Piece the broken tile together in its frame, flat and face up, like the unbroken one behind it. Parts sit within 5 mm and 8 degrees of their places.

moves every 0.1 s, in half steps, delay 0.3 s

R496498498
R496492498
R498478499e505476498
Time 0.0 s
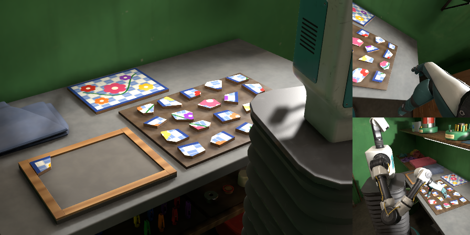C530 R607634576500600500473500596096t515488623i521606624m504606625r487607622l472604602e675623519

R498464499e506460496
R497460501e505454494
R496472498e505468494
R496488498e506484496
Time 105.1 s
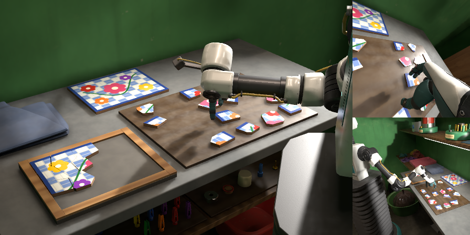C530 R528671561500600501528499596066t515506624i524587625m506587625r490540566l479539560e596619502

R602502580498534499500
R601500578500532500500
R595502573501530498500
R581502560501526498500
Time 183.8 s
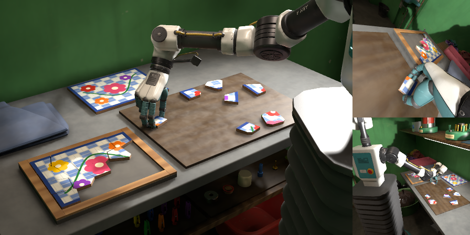C530 R480682562500600500453500412047t516516624i523577625m506578625r490540563l479539557e559616551

R503466497t499509499i500496500r500500497l500500498
R503462499
R501470498r500501497l500501498
R501482498
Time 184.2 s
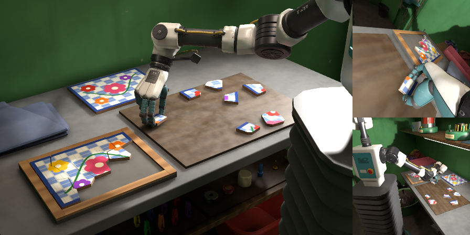C530 R480678562500600500453500412046t515516624i524576625m506577625r491540560l479540554e560615553

hold
R502496496r499501499l500501498
hold
R502496496500502500500
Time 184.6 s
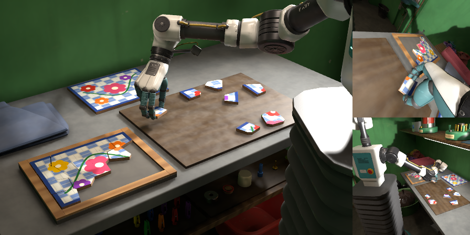C530 R480674562500600500453500412046t514516624i524576625m506577625r491541557l479541552e561613554

R498490490499514502500t501509499r500501499
R494486480499528502500
R490484467497544503500
R487488459497554503500
R488490458496556505500
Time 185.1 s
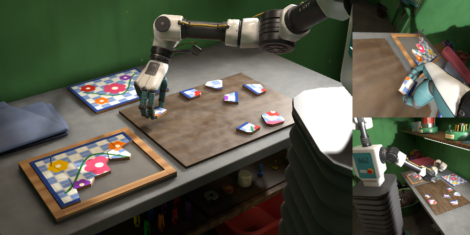C530 R480674561500600500447499415046t515515624i524576625m506577625r490542556l478542551e565613556

R486492457498554505500
R487494459498552505500
R487496459498552505500
R487496459498552505500
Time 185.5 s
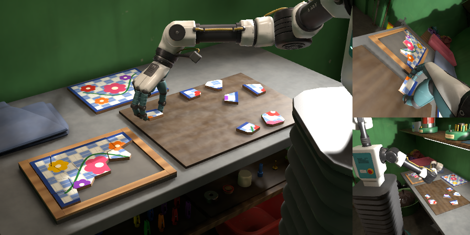C530 R477672553497600498420496441046t515515624i524576625m506577625r490542556l478542551e576613559

R485498456498554505500
R485498456500558504500
R485498456500558504500
R485498456502560505500
